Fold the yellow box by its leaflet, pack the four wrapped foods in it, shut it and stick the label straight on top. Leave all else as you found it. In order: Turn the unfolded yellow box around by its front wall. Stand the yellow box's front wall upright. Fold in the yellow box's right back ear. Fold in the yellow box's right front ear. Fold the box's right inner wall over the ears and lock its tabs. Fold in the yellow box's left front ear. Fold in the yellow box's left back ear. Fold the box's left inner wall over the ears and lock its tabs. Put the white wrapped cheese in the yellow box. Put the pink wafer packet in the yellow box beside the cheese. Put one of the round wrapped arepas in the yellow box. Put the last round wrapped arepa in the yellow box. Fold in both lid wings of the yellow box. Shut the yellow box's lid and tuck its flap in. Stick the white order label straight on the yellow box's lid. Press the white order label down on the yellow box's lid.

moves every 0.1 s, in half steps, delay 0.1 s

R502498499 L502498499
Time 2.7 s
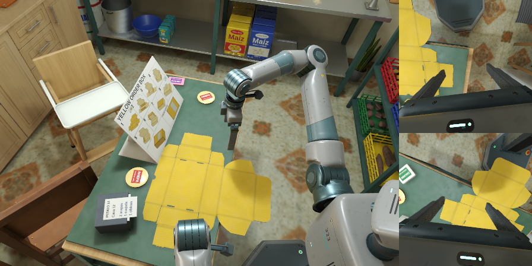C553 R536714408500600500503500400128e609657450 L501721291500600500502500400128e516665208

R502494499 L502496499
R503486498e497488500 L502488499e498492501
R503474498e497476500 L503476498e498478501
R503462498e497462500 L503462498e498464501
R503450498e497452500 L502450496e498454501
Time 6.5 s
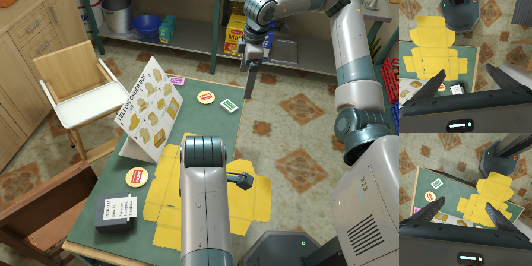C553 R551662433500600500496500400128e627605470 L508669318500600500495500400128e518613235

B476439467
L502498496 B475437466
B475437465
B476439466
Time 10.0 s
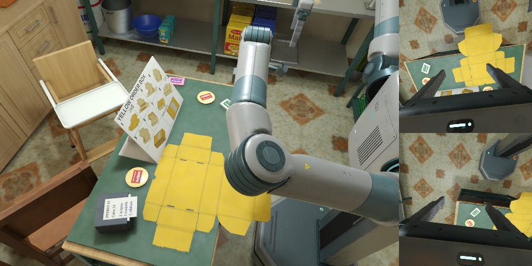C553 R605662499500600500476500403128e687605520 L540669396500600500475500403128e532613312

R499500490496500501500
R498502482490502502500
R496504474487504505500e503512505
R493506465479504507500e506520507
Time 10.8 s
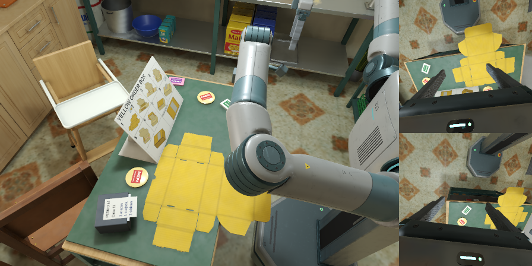C553 R602664489494597478472478407128e688610522 L540669395500600500475500403128e532613312

R474488422452512512500e506546515
R470480415445514512500e502552516
R467470409441514511500e500556516
R462456408435516510500e498562517
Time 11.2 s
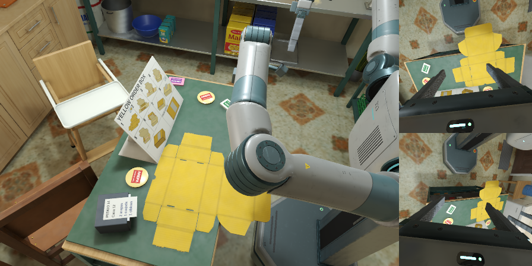C553 R597661475485586451468448421128e689619524 L540669396500600500475500403128e532613312

R459442409431516511500e494564516
R455426412426518508500e492568517
R451412420423520505500e484572517
R447398431418520502500
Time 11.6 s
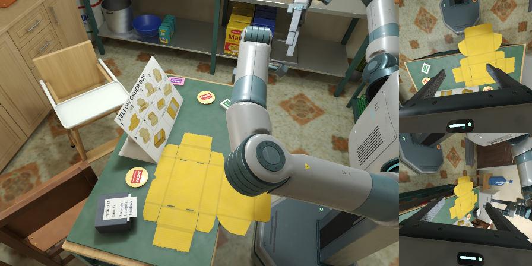C553 R589650460474557422464419453128e688629527 L540669396500600500475500403128e532613312

R445388444415520499500
R440380459412520493500
R434374477408520488500e462584512
R428374493407518482500e451582510 Le499502504
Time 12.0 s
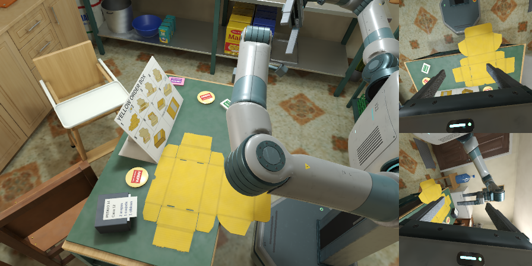C553 R578631452465513407458409503128e683643529 L540668396500600500475500403128e532613312

R422378509405516476500e444580508
R413386522406512470500e434578506
R401400533404508462500e427574504
R392422540408504455500e419570500
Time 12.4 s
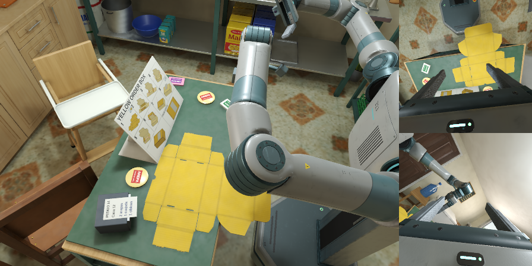C553 R564611456456470415447433552128e673655530 L540669396500600500475500403128e532613312

R384444538411500448500e415562497
R375468529415496441500e407556492
R368492515420490436500e402548490
R363514495425486430500e395538485
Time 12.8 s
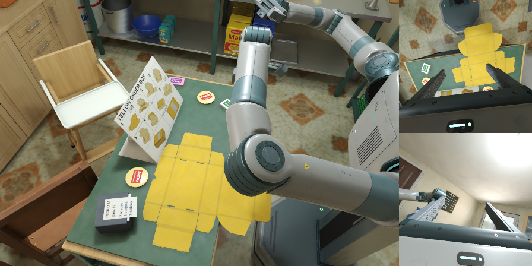C553 R543604462443448436431487572128e658665529 L540669396500600500475500403128e532613312

R361538471431480424500e392532482
R362558444438476419500e389522478
R367578416445472413500e384510474
R377596389449468406500
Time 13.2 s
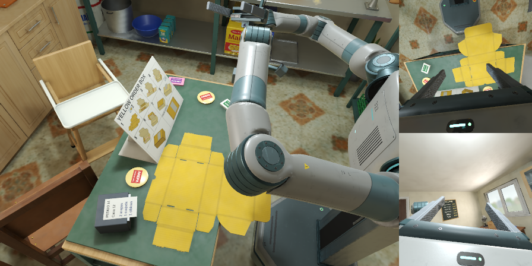C553 R518613455428456446430546555128e640669526 L540669396500600500475500403128e532613312

R390612367456464398500
R410624356464464391500
R432628360472470389500
R454628375481476391500e405444466
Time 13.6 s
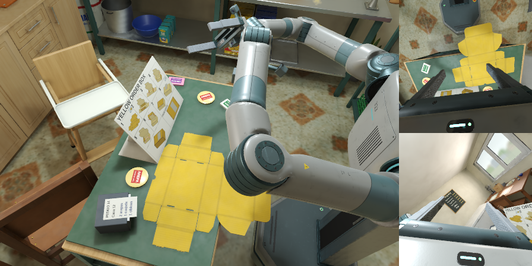C553 R501633433423489437465590527128e621665520 L540669395500600500475500403128e532613312

R474622397488486394500e413438464
R487612425493494399500e421424464
R501602446498502402500e432426466 L501498498
R512594466501508407500e438422466
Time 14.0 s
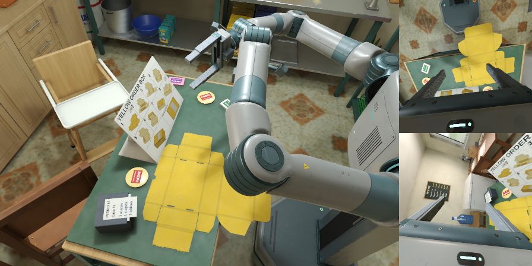C553 R497654418433530432523595519128e607654515 L540669395500600500475500403128e532613312

R520580482507514412500e446420466 Le499504502
R528570497510520417500e452420465
R535556508513524422500e458422465
R541546514515528428500e462426464
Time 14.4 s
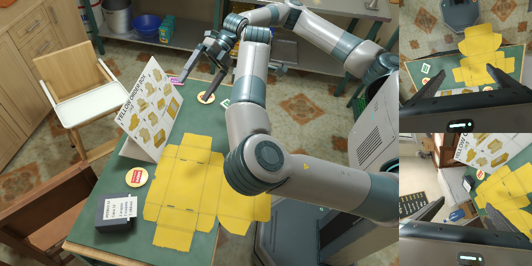C553 R501667417450563440568571518128e600640510 L540669395500600500475500403128e532613312

R543532522516530434500e466426463
R544522528518530440500e473430466
R545512532519530446500e475434465
R548504533520530450500e479436466
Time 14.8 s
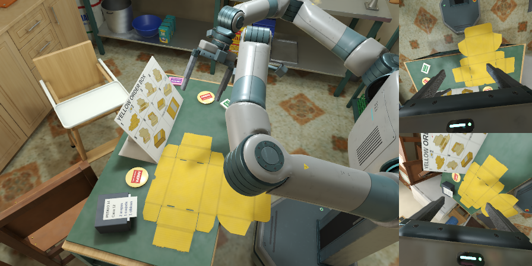C553 R508672421468583454592539508128e596628504 L540669395500600500475500403128e532613312

R545498532520530456500e484442469
R543492532519528460500e488442470
R540488529518526466500
R536486528515522471500
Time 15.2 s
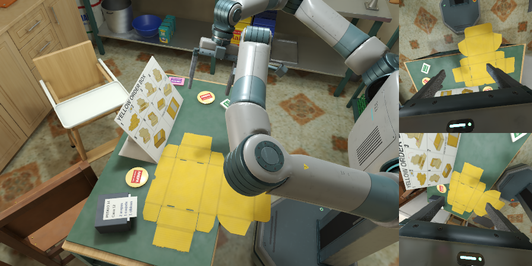C553 R515671427484593468599515495128e594618500 L540669395500600500475500403128e532613312

R533486525514520476500
R530486521514518480500
R523484517513516484500e493472481
R519488512509512487500e494476483
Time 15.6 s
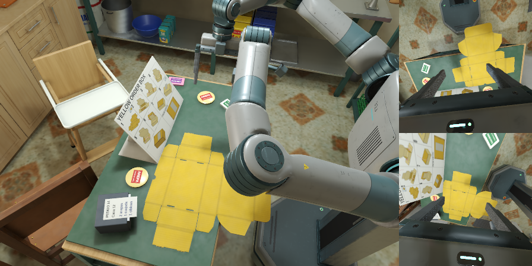C553 R520669431493597477599504484128e594612497 L540669395500600500475500403128e532613312

R514490507506508490500
R509494504
hold
hold
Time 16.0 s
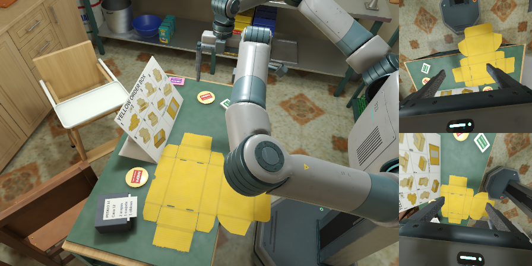C553 R522668433496598479598500480128e594610496 L540669395500600500475500403128e532613312

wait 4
R503496495
R505496495
hold
hold
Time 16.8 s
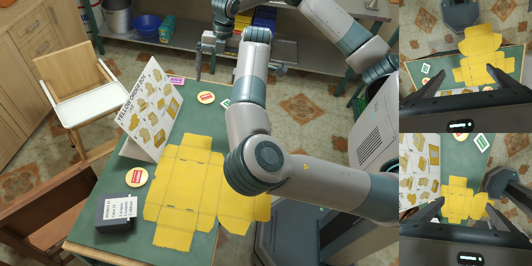C553 R522668432496598479598500481128e594610496 L540669395500600500475500403128e532613312

hold
L485482467517480485496
L466466438533462469492
L449448412549446459500
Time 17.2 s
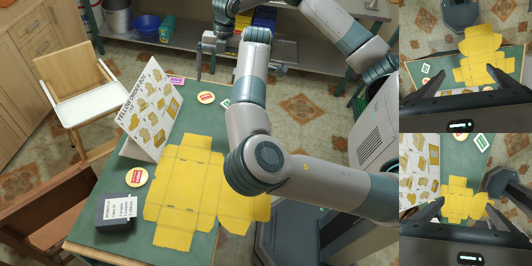C553 R522668433496598479598500481128e594610496 L539667394504600504480504402120e532615303

L451440413553444456497
L477434467553448447500e511564371
L506430532554454437497e503566431
L515422585555456431500
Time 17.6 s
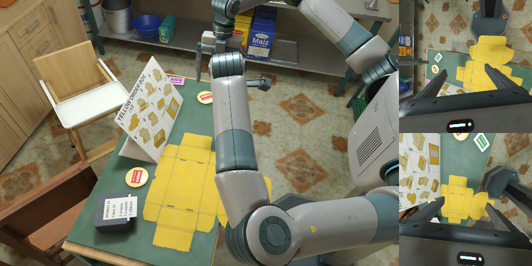C553 R522668431496598480598500481128e594610496 L532657382525589539517535408114e533626278

L505414602554456427497
L482404599552452427500
L458400587550450428500
L431398571546448429500
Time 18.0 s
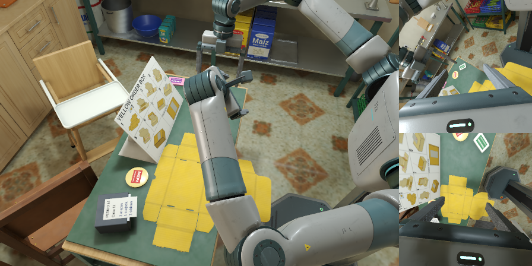C553 R522668433496598479598500480128e594610496 L531643399541557571558544431111e532638277

L409404558543446431495
L390414544539446434500e501542496
L378426531534446438500e500534494
L368440515530446439500e502526491
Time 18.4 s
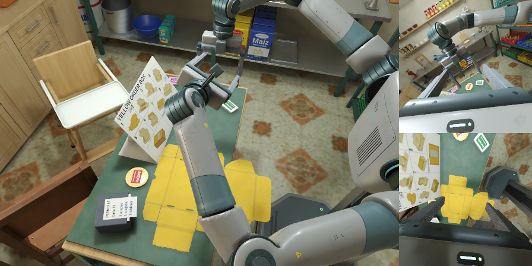C553 R522668432496598479598500481128e594610496 L515627408531522593589527464106e531645276

L362452502527448442496
L359468490525448444500
L357480480522450447500
L359494472520452450500
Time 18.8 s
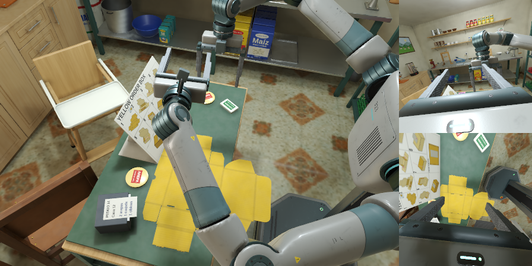C553 R522668432496598479598500480128e594610496 L491620409505501600600496495102e532648274

L361504465519452452496
L366514458516452457500
L366518451511450462497
L371520448504446474500
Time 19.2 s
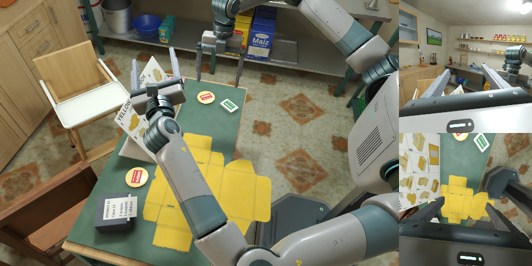C553 R522668432496598479598500480128e594610496 L467621402476493597592468521095e533646271

L377520445498442484497
L387518438494442491500
L395518427492442494500e520362514
L398530423493442487497e518374531
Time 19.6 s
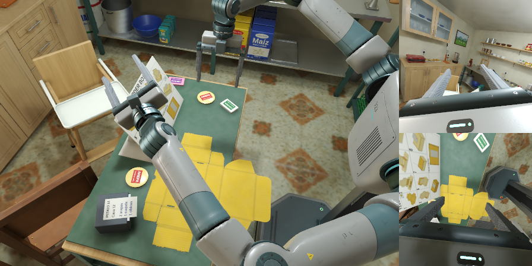C553 R522668432496598479598500480128e594610496 L445625393446497584577458548092e536627269

L398550423496444476500e511390553
R498514484500500500497 L402574430501446463500e504408573
R489546455 L411594440509448452500e500422591
R484576428500500500497 L425610447511450446496e496440600
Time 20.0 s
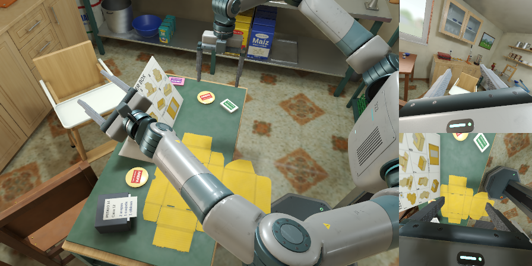C553 R522669431496598479598500480125e592611495 L428634380423507563551449569089e537611278

R477590411 L438620450514452441500e494450609
R480584414 L455618454511456444500
R485570425 L476602463509462452500
R489558441500500502500 L488584468507468461500e498478589
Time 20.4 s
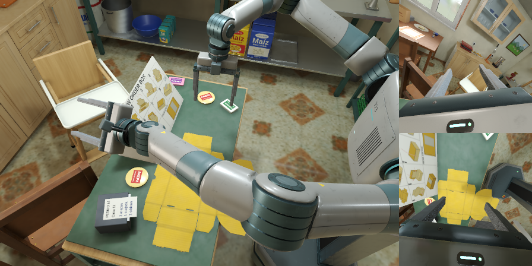C553 R518684417497598480598499481122e583616487 L416655371415530542511432573085e537603294

R491552447500500502495 L498578474505470464496e492502566
R488556445 L503582472505470462500e488518552
R487560439 L510592473506470459500e485528545
R484566436500500500497 L518602473505468455500e479546532
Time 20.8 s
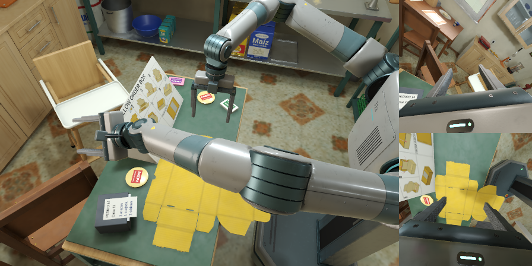C553 R516694407496598480598500481117e577621481 L415668366417548528483430569081e536604302

R483574426 L534612473506462449500e473568515
R481584418500500502497 L553624474506458441496e468592504
R481594416 L572630476507456436500e468606502
R483602424499500502497e456560433 L588626480506456435500e470606512
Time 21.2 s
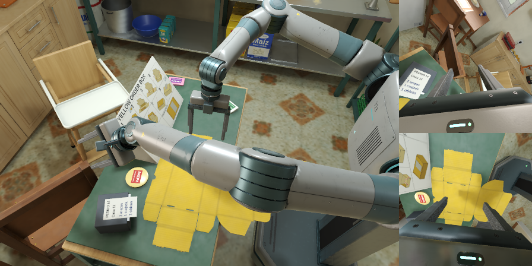C553 R512707395496598480598500481111e569628470 L420688362430571513448438559077e531616303

R487612441 L604614488506458433500
R492620461498500500497 L617600499504460433495
R499626480 L629584511503462431500
R500618494e486578479 L635570520501464432500
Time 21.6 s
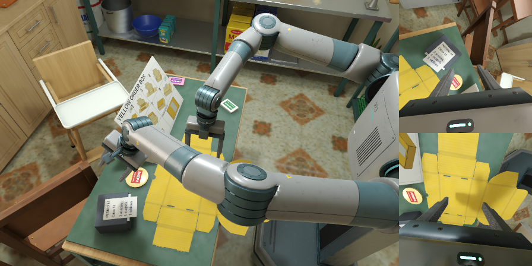C553 R510727384497598480598500481105e564640462 L437708360461592502416464541072e528628306

R502580500500500502500 L641554528501466432500
R502538501 L633548530501470438500
L596568521501480456500
L550596510500490477497e498576542
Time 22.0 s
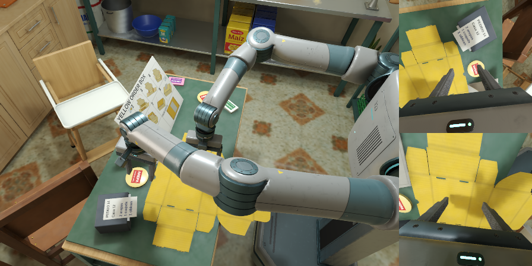C553 R509740384496598480598500481105e563646461 L460718364499600499403499522072e527636314

L517620502500496492497e501584537
R500498500 L502618501e504582540
L500580500
L502538500
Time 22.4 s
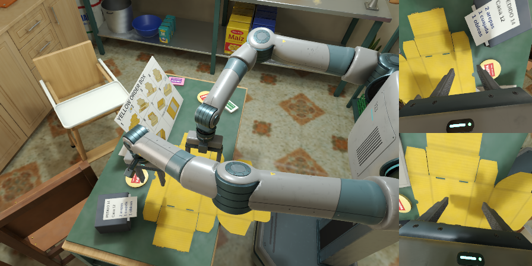C553 R509740384496598480598500481105e563646461 L463738365506600499402506519069e527648318

L504506499
hold
hold
hold
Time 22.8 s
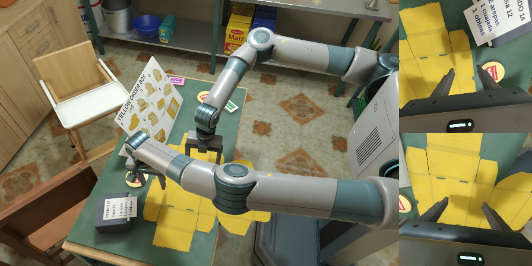C553 R510740384496598480598500481105e563646461 L463740365506600499402506519069e527649318

hold
R502500501 L504496501
R503500503 L506494500
hold
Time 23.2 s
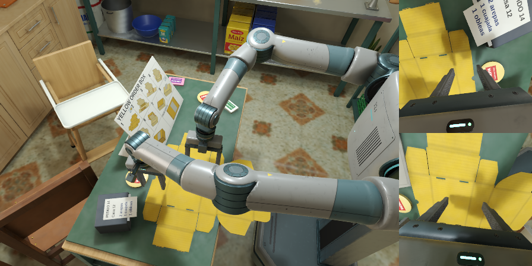C553 R509740384496598480598500481105e563646461 L463741365506600499402506519069e527649318

hold
hold
R502502501 L504504501
R500528502 L506532500
R499556502 L508562498
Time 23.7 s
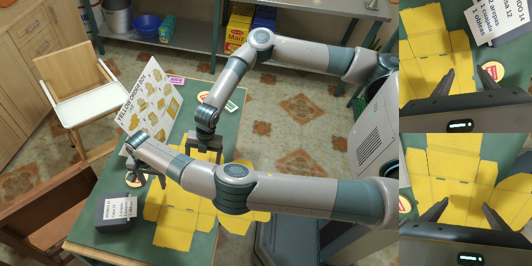C553 R509741385496598480598500481105e563647461 L464741365506600499402506519069e527649318

R498568500e496544483 L508570498
R498558500e496536483 L506554499
R502544500e499530490 L504526499
R504536499 L506508499
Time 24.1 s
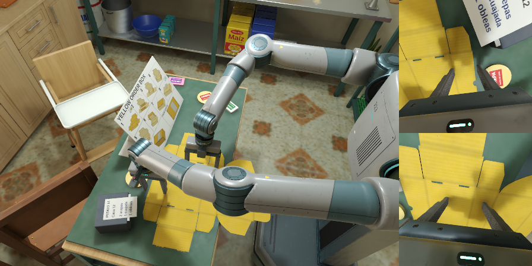C553 R509751385496598480598500481105e562653459 L464751365506600499402506519069e528656320

R504538501 L514502499
L520502497
L519502495
L519500495
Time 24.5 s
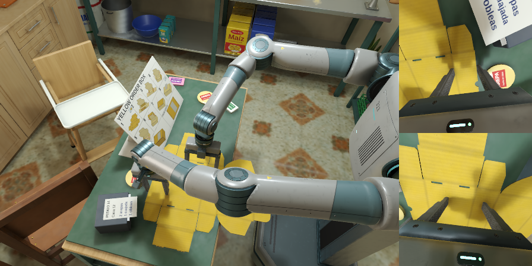C553 R509751385496598480598500481105e562654459 L466752365504600499402505519071e528655318

L521500495500500498500
L521498495
L521496495
L520494497499500494507
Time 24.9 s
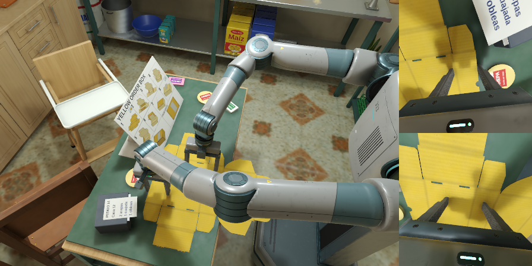C553 R509751385496598480598500481105e562653459 L467751365502600500402502519073e527653314

L520492497
L518490499
L520486497
L522482497
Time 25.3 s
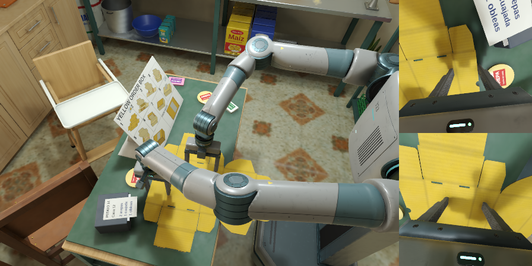C553 R509751385496598480598500482105e562653459 L467749364502600500402502519073e527651313

L524476496
L528474497e499480496
L532470496e498476490
L538470495e500472485
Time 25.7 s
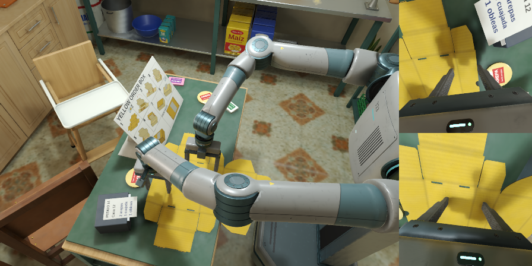C553 R509751385496598480598500482105e562653459 L468745364501600500402501519073e527646310

L544472493e501474479
L542476494498502492504e500480484
L512482499e499500513
L477492506498502490504e500526549
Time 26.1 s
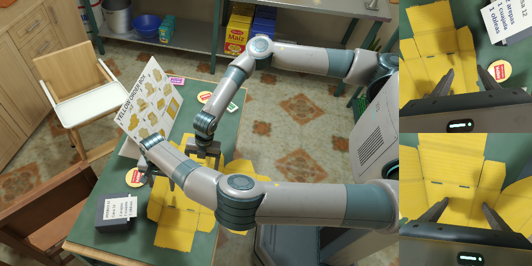C553 R509751385496598480598500482105e562654459 L473738363501600500402501519069e527641306

L449516511e501552578
L439538513500500498497
L455562509500500500500
L472570505
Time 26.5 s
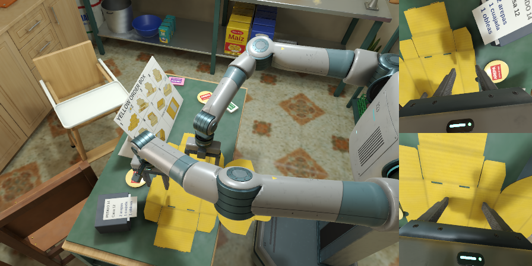C553 R509751385496598480598500482105e562654458 L466742365506600499402506520061e527651319

L486556501
hold
hold
hold
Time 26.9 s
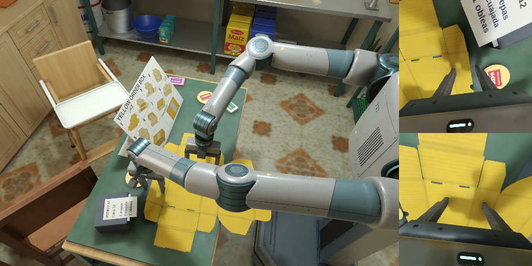C553 R509751385496598480598500482105e562654459 L463750365505600499402505519061e528658323

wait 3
L500502500
L498504499
hold
hold
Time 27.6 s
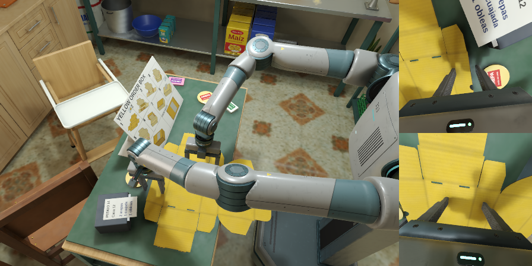C553 R509751385496598480598500482105e562654459 L463750365505600499402505519061e528658324

hold
L516502496
L533500492500498500500
L539486490
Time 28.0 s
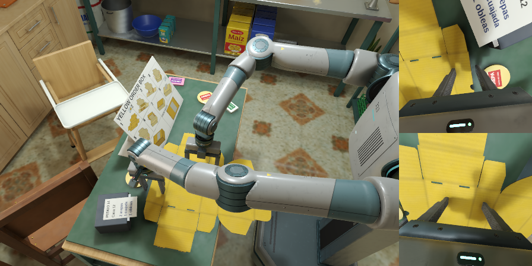C553 R509751385496598480598500482105e562654459 L465750365505600499402505519061e528656320

L533472492
L529464493e496454468
L535466493e497458466
L545466491e500456459
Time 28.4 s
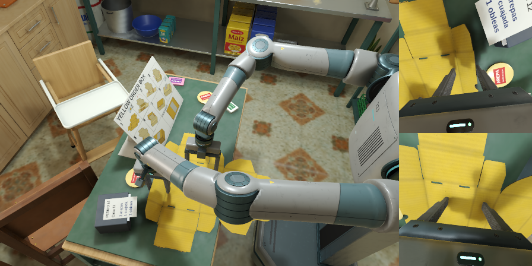C553 R509751385496598480598500482105e562654459 L469745364504600499402504519062e527647312

L557470488e500458452
L568482485e502462450
L574494483499500496493e504464451
L565494488e503476462
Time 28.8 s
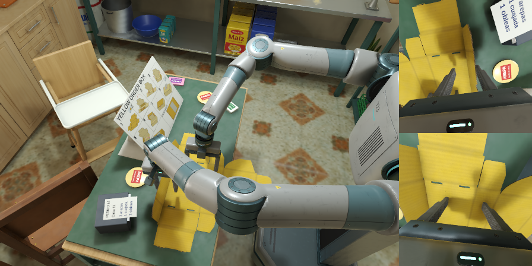C553 R509751385496598480598500482105e562654459 L479740362504600499402504518060e527639302

L553492491e503478472
L548500492
L546512493
L533516494
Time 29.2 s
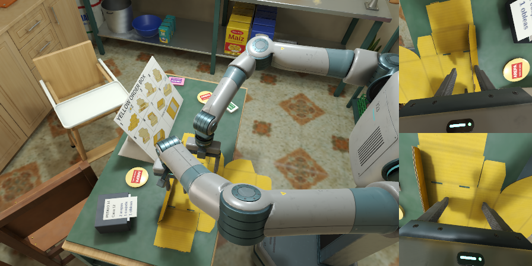C553 R509751385496598480598500482105e562654459 L488740360504600499402504518056e528636297

L516512496500500498491
L484508502
L459510508500500498483
L441512511499500496500
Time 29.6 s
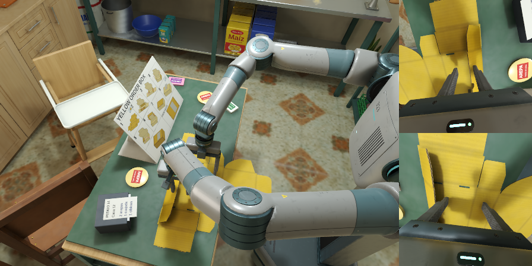C553 R509751385496598480598500482105e562654458 L487741360504600500402504518037e528637297

L435516512499500496489
L437522512499500494500
L443526512499500494500
L461522508
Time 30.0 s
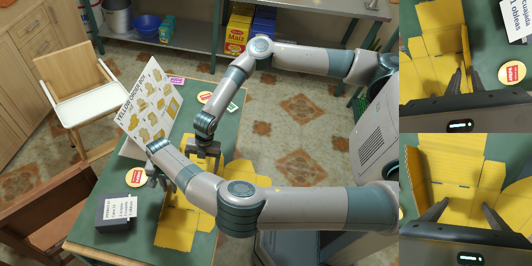C553 R509751385496598480598500482105e562654458 L477744362507600499402507518026e527645306

L478514503
hold
L498502499500500500500
hold
L498500500500500500474
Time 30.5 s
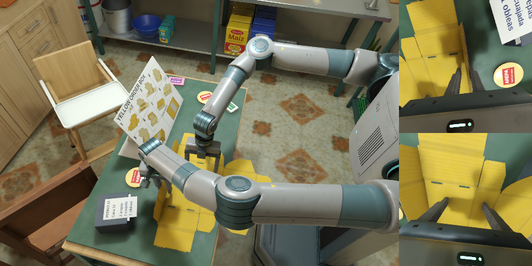C553 R509751385496598480598500482105e562654458 L474746363508600499402508518026e527648309

hold
hold
hold
hold
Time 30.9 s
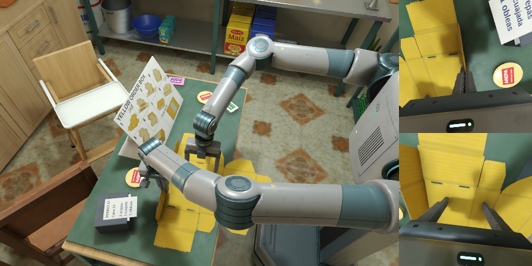C553 R509751385496598480598500482105e562654458 L474746363508600499402508518003e527648309

hold
R506512509491520490497
R508486516482538480495
R513460526476554469500 L502502500
R518438537476558463497e522498554
